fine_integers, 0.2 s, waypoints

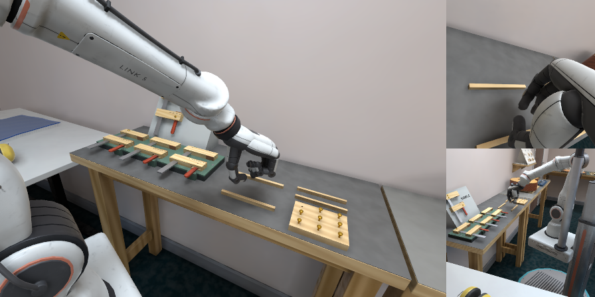R 526 -20 54, 8 -1 -100, 95 -31 8, 2, tips 24 50 155, 26 85 157, 9 62 105, -14 57 94, -30 56 84. Base. Camera 95 -330 392, 65 63 -42, 72 -69 6
52579,-2029,5353,24969,18068,884,234,2449,4995,15497,2581,8542,15675,888,6177,10540,-1383,5676,9361,-3033,5599,8411,0,0,0

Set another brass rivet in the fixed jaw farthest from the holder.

53630,-8402,5418,24881,17884,812,271,2440,5002,15504,2576,8532,15674,883,6185,10503,-1388,5674,9358,-3020,5598,8381,3,-1,-2
